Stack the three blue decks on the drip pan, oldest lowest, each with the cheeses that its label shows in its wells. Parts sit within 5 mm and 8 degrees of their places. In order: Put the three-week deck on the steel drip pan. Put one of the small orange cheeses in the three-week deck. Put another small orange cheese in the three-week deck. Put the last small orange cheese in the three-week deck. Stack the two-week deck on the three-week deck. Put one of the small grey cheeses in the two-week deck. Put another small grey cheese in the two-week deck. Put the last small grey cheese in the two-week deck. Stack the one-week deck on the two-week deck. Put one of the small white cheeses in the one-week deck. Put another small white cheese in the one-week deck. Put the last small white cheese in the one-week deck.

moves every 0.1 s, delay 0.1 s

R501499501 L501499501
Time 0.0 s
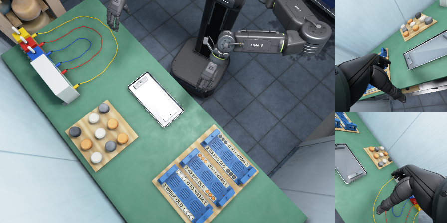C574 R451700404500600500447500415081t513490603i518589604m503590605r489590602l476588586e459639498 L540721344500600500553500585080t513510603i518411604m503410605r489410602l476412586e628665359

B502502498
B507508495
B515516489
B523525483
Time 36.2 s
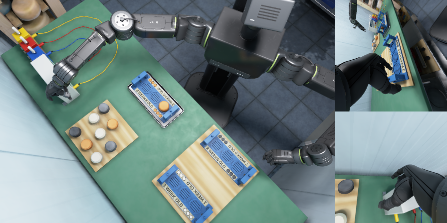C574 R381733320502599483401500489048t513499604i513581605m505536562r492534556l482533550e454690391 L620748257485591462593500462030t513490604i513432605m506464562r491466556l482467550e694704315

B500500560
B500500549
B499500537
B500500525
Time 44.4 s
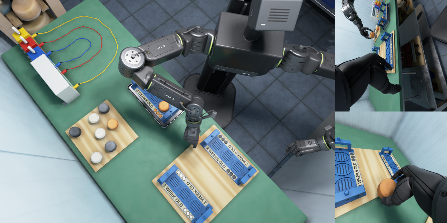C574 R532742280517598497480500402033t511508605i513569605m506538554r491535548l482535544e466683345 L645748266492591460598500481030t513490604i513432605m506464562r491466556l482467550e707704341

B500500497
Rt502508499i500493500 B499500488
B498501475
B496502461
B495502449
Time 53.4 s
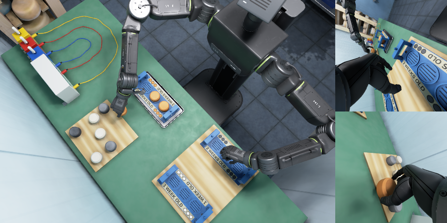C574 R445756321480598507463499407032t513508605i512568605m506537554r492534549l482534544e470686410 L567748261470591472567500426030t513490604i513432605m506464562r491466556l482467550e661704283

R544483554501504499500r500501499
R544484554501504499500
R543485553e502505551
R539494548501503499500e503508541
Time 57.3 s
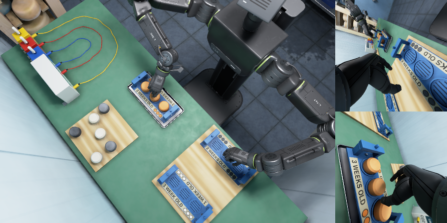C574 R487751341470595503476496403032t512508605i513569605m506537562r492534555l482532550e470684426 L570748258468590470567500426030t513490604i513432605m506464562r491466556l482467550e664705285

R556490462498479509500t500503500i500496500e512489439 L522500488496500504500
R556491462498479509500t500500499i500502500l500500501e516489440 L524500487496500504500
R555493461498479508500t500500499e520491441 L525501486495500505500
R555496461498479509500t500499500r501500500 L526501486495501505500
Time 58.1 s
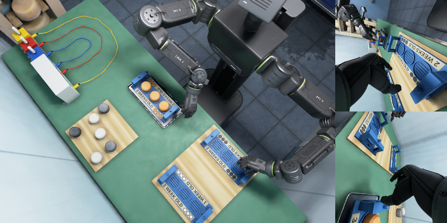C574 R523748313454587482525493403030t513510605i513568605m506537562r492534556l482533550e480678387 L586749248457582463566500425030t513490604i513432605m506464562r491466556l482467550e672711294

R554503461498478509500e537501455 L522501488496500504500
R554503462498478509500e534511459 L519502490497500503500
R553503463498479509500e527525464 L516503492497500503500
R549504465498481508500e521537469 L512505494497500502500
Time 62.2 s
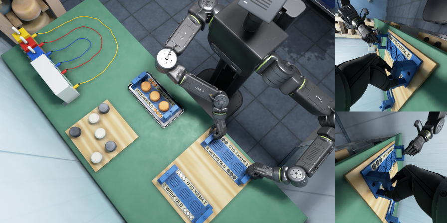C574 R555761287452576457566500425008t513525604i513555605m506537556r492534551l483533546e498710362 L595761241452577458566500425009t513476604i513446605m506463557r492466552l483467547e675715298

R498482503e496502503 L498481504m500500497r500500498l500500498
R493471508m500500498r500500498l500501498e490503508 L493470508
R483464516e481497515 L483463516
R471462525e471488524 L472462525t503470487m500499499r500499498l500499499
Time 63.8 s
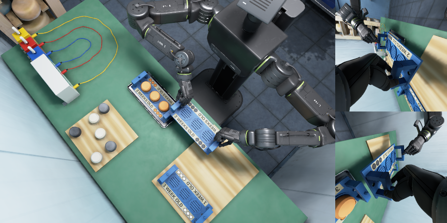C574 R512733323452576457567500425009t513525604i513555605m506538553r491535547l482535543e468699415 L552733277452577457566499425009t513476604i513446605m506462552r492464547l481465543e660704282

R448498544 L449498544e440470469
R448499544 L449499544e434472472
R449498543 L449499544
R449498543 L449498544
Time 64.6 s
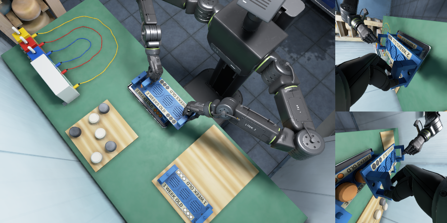C574 R479732352452577457566499425009t513525604i513555605m506538553r491535547l482535543e477700461 L519732306452577457566499425009t513476604i513446605m506462552r492464547l481465543e617688268

R465504530 L465504530e445498507
R477507520 L477507521e463502505
R488507511 L488507511
R496504504501500501500 L495505504500500501500
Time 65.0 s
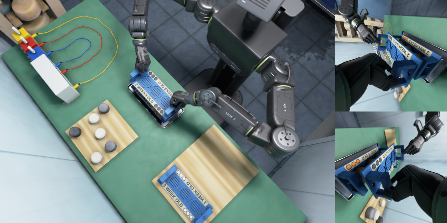C574 R465733363452576457566499425009t513525604i513555605m506538553r491535547l482535543e484701470 L506733317452577457566499425009t513476604i513446605m506462552r492464547l481465543e598687270

hold
L501500500
hold
hold
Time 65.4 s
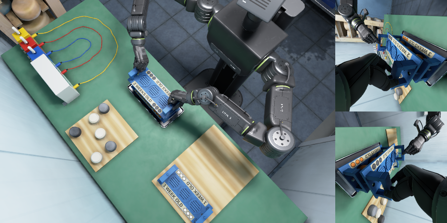C574 R464735364452577457566500425009t513525604i513555605m506538553r491535547l482535543e484701471 L505735318452577458566500425009t513476604i513446605m506462552r492464547l481465543e595688270

hold
R502499500
R503499499 L503500499
hold
L503500499
hold
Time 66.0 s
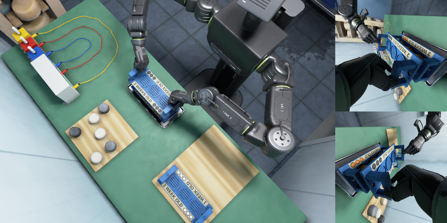C574 R464735364452577457566500425009t513525604i513555605m506538553r491535547l482535543e484701471 L505735318452577457566500425009t513476604i513446605m506462552r492464547l481465543e596688270

hold
R502503501 L501503500
R502508501500501499500 L501507500500500499500
R502513501 L501512500
R501515501 L501514500
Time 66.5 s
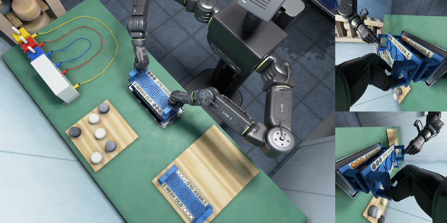C574 R465736364452577457566500425009t513525604i513555605m506538553r491535547l482535543e484702471 L505736318452577458566500425009t513476604i513446605m506462552r492464547l481465543e595689270

R501514501 L501514500
R501512500 L501512500
L502507500
R502503500
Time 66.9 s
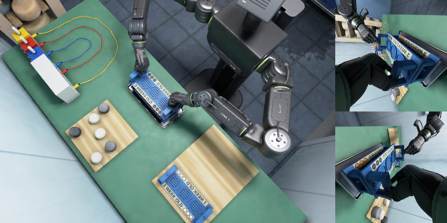C574 R464741364452577458566500425009t513525604i513555605m506538553r491535547l482535543e484702471 L505740318452577458566499425009t513476604i513446605m506462552r492464547l481465543e595692269

L502500501
hold
hold
L501499500
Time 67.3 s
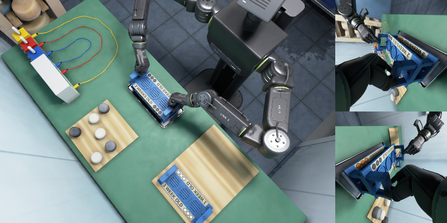C574 R465742364452577458566500425009t513525604i513555605m506538553r491535547l482535543e484703471 L505742318452577458566499425009t513476604i513446605m506462552r492464547l481465543e594693269

Rt502516495i503483494 Lt501484495i502517494
R501499500t501500500i500499500 Lt500499500i500500501
R501496500t500499500i500501500 L501496500t500501500i500499500
R501492500t500499500i500502500 L501492500t500501500i500499500
R498485498500501500500t500499500i500502500 L503484499t500502499i500499499
R495479494500503498500t500498500i500502500 L506475496t500502499i500498499
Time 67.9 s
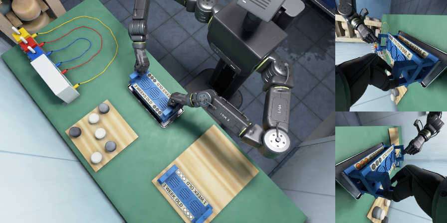C574 R465741364452577458566500425012t513523605i513557606m506538553r491535547l482535543e484703471 L505741318452577458566499425013t513479604i513444606m506462552r492464547l481465543e595692269

R487480487501507496500t500491500i500508500m500499503r500500502l500498502 L513472487t500507500i501492500m500501504r500500502l500501503
R477487478503511493500t500487500i500512500m500499506r500499503l500499502 L523475475t499511501i500488500m500501505r500501503e538483498
R468497471504516491500t500483500i500516500m500498506r500499506l501498505 L533486464r500502504l501502505
R463507466504518489500t500482500i500517500m499500505l501499502 L540500458m499500505r500501505l500500503
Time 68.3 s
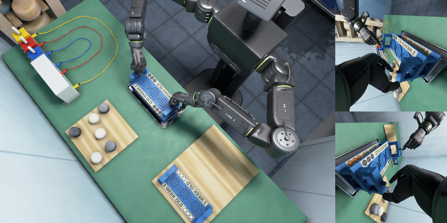C574 R460735361453579462561498421022t513516605i513565606m506537556r491535549l481534544e481702467 L508733314452577457566499425021t513485604i513437606m506463555r492465549l481466545e601687269

R461514464504520489500i500511500m499500504l500500501 L541513456t500502500m499500505r500500503
R460520464504520489500r500500502l500500501 L541525457r500500503l500500501
R460523464504520489500m500500502 L538532459m500500503l500500501
R459525465504520489500r500500502 L537537461r500500502
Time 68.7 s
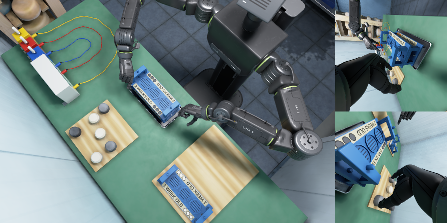C574 R448739350457587475543495410047t513498605i513580606m505536562r491534553l482534547e473702452 L520735300452577458566500425030t512490605i513432605m505464561r492466553l481466548e621690268

R459525465504520489500l500500501 L533538465l500500501
R459524465505520489500l500500501e490498443 L529537470r500500501l501501502
R459522465505520489500l500500501 L522531478
R458520465504520490500l501500501 L514524486l501500501
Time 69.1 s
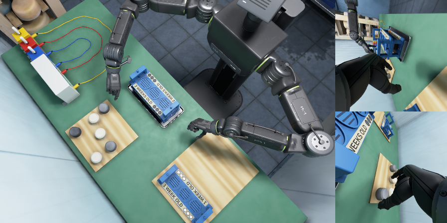C574 R434748339466593488521495402048t513498605i513580606m505536562r491534555l481533548e468704435 L531747288452577458566500425030t512490605i513432605m505464563r492466555l482467549e636697270

R462522468504519491500 L508515494
R468526474503516492500l501500501 L503508498
R477526481502512495500r500499500
R487523490501507497500 L501500501
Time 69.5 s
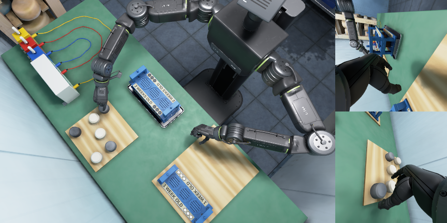C574 R421755328476597499500499400048t513498605i513580606m505536562r491534555l482533549e468705415 L534754284452577458566499425030t512490605i513432605m505464563r492466555l482467550e640699271

R494516496
hold
hold
hold
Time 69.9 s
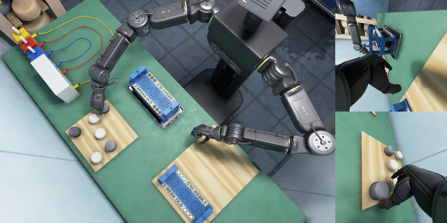C574 R418761326480598501494500400048t513498605i513580606m505536562r491533555l482533550e469709408 L535754284452577458566499425030t512490605i513432605m505464563r492466555l482467550e640699271

R501500501
R501500501
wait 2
R500499502 L500499502
L499499502
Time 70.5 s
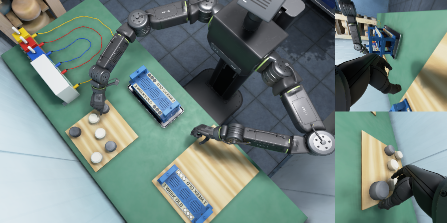C574 R418762326479598501494500400048t513498605i513580606m505536562r491533555l482533550e469709408 L535754284452577458566499425030t512490605i513432605m505464563r492466555l482467550e640699271

R500499502
hold
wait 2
R501503501t500504500i500497500
R501507501500501500500
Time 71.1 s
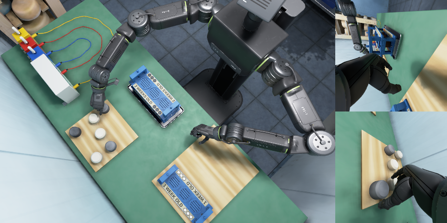C574 R417762326479598501494500400048t513498605i513580606m505536562r491533555l482533550e469709408 L534754284452577458566499425030t512490605i513432605m505464563r492466555l482467550e639699271

R501514501t500504500
R502519501t500503500i500498500
R502519502t500503500i500498500
R501515501t500503500
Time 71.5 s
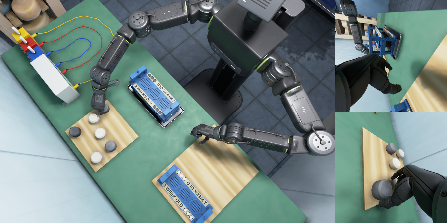C574 R417766326479598502493500400042t513502605i513577606m505536562r491533555l482533550e469711408 L534754284452577458566499425030t512490605i513432605m505464563r492466555l482467550e639699271

Rt500503500i500498500
R501503501t500503500i500498500
Rt500503500
Rt500503500i500498500
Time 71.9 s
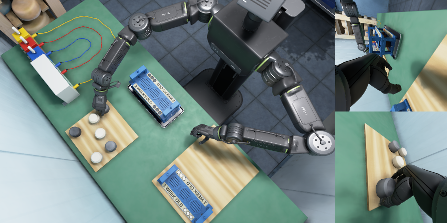C574 R417770326479598502493500400038t513505605i513575606m505536562r491533555l482533550e470713407 L534754284452577458566499425030t512490605i513432605m505464563r492466555l482467550e639699271

Rt500503500i500498500
Rt500503500
Rt500503500i500498500
Rt500503500i500498500
Rt500503500i500498500
Rt500499500i500498500
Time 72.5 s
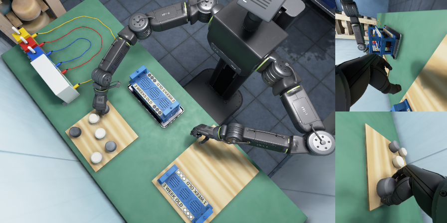C574 R418770326479598502493500400031t513510605i513572606m505536562r491533555l482533550e470713407 L534754284452577458566499425030t512490605i513432605m505464563r492466555l482467550e639699271

R501496501t500503500
R501491501t500507499i500494499m500500498r500500498l500500498
R503482502500501500500m500500497e498488505
R508472505500503500500t500508499i500493499r500500497e495480512
R518463510500507500500t500508499i500492500m500500497l501500498
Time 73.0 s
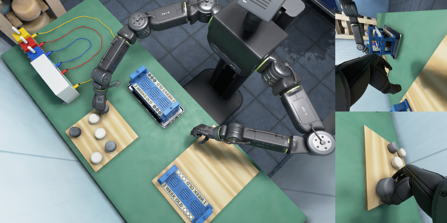C574 R418767326479598502492500400030t513512604i512571605m505536560r491533554l482533548e469712408 L534754284452577458566499425030t512490605i513432605m505464563r492466555l482467550e639699271

R530457516500512500500t500508499i501492500m500500497r500500498
R540456521500516500500r500500498l501500498
R545455524500518500500m500500497r500500498l500500498
R547456525500519499500
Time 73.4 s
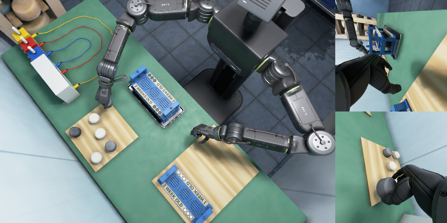C574 R427753331479598505479500402029t513512604i513571605m505536557r492533551l482533546e467702419 L534754284452577458566499425030t512490605i513432605m505464563r492466555l482467550e640700271

R548456525500519499500
R548457526500519499500m500501498r500501499l500501499e504476525
R549458526500520500500e505477521
R551463527500521500500e505479517
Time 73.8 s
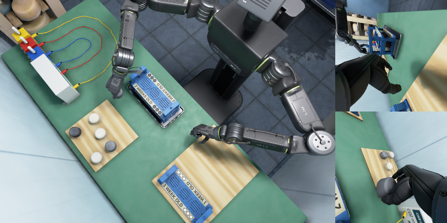C574 R443739339481598509459500409029t513512604i513571605m505537554r492534550l482534545e468693430 L534754284452577458566499425030t512490605i513432605m505464563r492466555l482467550e640700271

R554472529500522500500e506477512
R555483529500522499500r500501499e508470507
R554495529501522499500e509465501
R547507525501520499500e509466495
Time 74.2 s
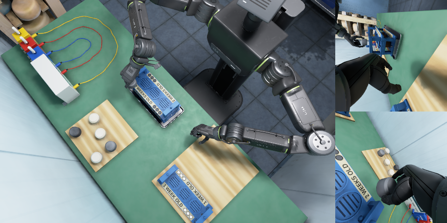C574 R460731347483598512438499422030t513512604i513571605m505537554r492535549l482534544e470685436 L534754284452577458566499425030t512490605i513432605m505464563r492466555l482467550e639700271

R536519520501515500500e508472490
R523527513501510500500e506479487 Le498497498
R513529508e503488487
R506527504e499498488
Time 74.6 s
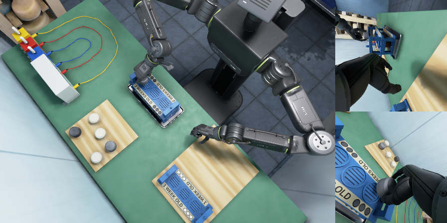C574 R472737353485598515426499433030t513512604i513571605m505537554r492535549l482534544e473676434 L534754284452577458566499425030t512490605i513432605m505464563r492466555l482467550e639700271

R503525503e497505491
R501523501
R501520501
R501514501
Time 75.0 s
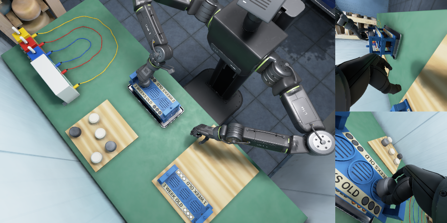C574 R473746354486598516425500434030t513512604i513571605m505537554r492535549l482534544e472676431 L534754284452577458566499425030t512490605i513432605m505464563r492466555l482467550e639699271

hold
hold
hold
R500500501t501506500i500494500
R500499501t500502500i500498500
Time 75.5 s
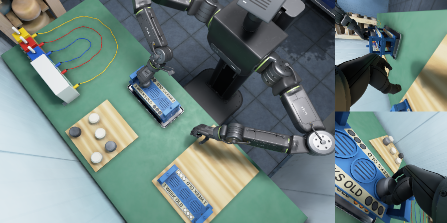C574 R473748354486598516425500434030t512512604i513571605m505537554r492535549l482534544e472678430 L534754284452577458566499425030t512490605i513432605m505464563r492466555l482467550e639699271

R500495501t500499500i500501500
R499489501t500499500i500501500
R495478499499501500500t500498500i500502500
R489468497499502499500t500497500i500502500
R474463492498504499500t500493500i500506500m500500501r500500501l500500501e505488509
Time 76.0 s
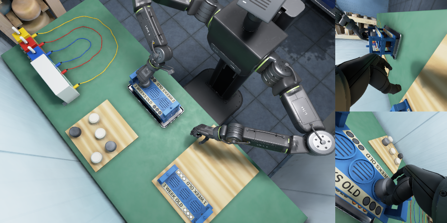C574 R472745354486598516425500434032t512510604i513572605m505537554r492535549l482534544e472677431 L534754284452577458566499425030t512490605i513432605m505464563r492466555l482467550e639699271

R459465488497505498500t500489500i500509500m500499504r500500503l500499503e504491506
R446473485496506497500i500506500m500499506e502495501
R440483483495507497500m500499506r500500503l500500503
R438498483495507497500m500500505r500500503l500500502
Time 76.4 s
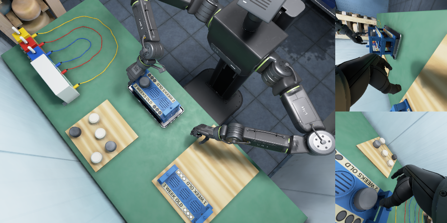C574 R461734350489598514422500438045t512501605i513581605m505536557r492535551l482533547e474674433 L534754284452577458566499425030t512490605i513432605m505464563r492466555l482467550e639699271

R439511482495507498500t500499500r500500502
R441523483495507498500r500500502l500500501
R442530483495507498500
R443534484495507498500l501500501e493522470
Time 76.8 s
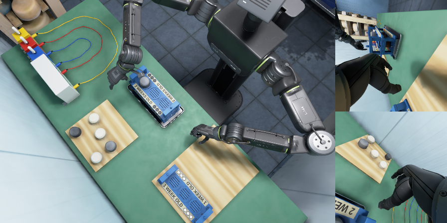C574 R441736344494599509417500444048t512498604i513581605m505536562r492535554l482533549e472677428 L534754284452577458566499425030t512490605i513432605m505464563r492466555l482467550e639699271

R444535484495507498500r500499501
R444535484495507499500
R446534484495506499500l500499501
R451532486496506499500
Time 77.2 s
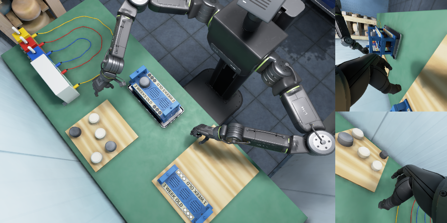C574 R422747339498600505413501451048t512498604i513581605m505536562r492534555l482533549e469685418 L534754284452577458566499425030t512490605i513432605m505464563r492466555l482467550e639699271

R458528488496505499500
R468521491497504500500
R479514494498503500500
R489508497
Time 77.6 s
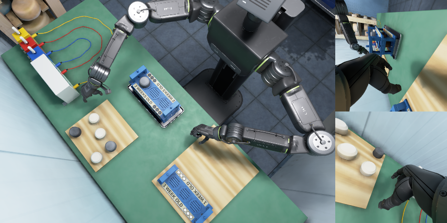C574 R407756335501600501410501456048t512498604i513581605m505536562r492534555l482532550e469695406 L534754284452577458566499425030t512490605i513432605m505464563r492466555l482467550e639699271

hold
hold
hold
hold
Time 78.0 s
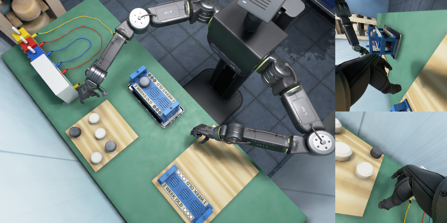C574 R404758334501600500409500458048t512498604i513581605m505536562r492534555l482532550e470698403 L534754284452577458566499425030t512490605i513432605m505464563r492466555l482467550e639699271

B500498503
B498492511
B497483524
B495473538
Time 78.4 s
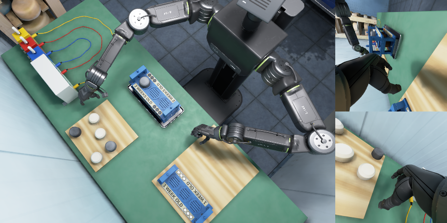C574 R404758331500600500410500456048t512498604i513581605m505536562r492534555l482532550e469698402 L536754284453577457567500426030t512490605i513432605m505464563r492466555l482467550e640699272

B495464550
B493456560
B493451568
B493447574
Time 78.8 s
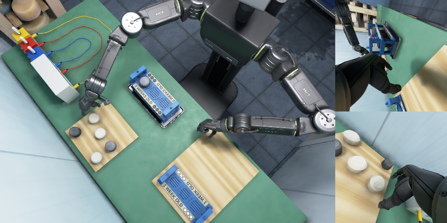C574 R407758317500600500418500443048t512498604i513581605m505536562r492534555l482532550e462698398 L544754290460577450578499437030t512490605i513432605m505464563r492466555l482467550e648699292

B493444578
B493442580
B493443579
B493446576
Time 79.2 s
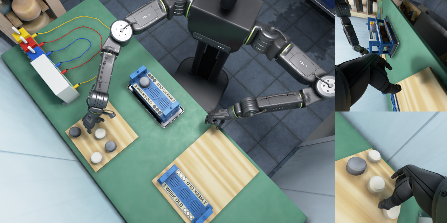C574 R415758296500600500433500426048t512498604i513581605m505536562r492534555l482532550e451698387 L555754301472577442590499456030t512490605i513432605m505464563r492466555l482467550e656699325

R500500501 B493450571
B494455563
B494461554
B495469543
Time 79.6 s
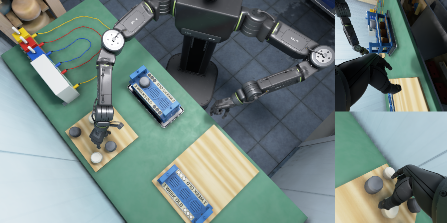C574 R426758280500600500449500414048t512498604i513581605m505536562r492534555l482532550e443698376 L562754312484577438597499475030t512490605i513432605m505464563r492466555l482467550e657699357

B496478531
B498488517
hold
hold
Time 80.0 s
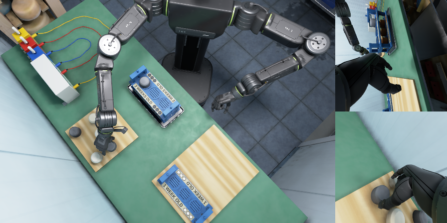C574 R431758275501600500456500410048t512498604i513581605m505536562r492534555l482532550e440698370 L564754317490577437598499483030t512490605i513432605m505464563r492466555l482467550e654699372

hold
hold
hold
R497502504
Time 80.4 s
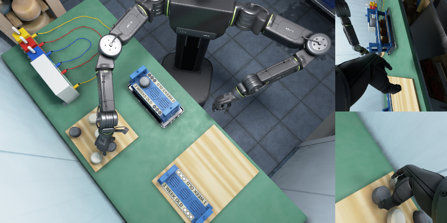C574 R431758275500600500456500410048t512498604i513581605m505536562r492534555l482532550e440698370 L564754317489577437598499482030t512490605i513432605m505464563r492466555l482467550e654699372

R495505505
R495508505
R496509504
R498507503
